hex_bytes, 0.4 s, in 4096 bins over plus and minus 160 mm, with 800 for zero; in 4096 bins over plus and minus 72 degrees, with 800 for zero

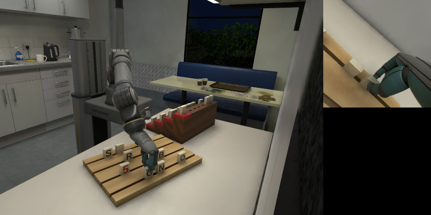R -25 370 525, 0 100 0, 64 0 -77, 2, tips 13 29 104, 13 50 105, 6 36 57. Base. Camera 1274, 1 32 95, 100 -4 0

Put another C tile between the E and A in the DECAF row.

8137FA5DD800800800FFF80A81F8018027F37FC80180E7FB800800800
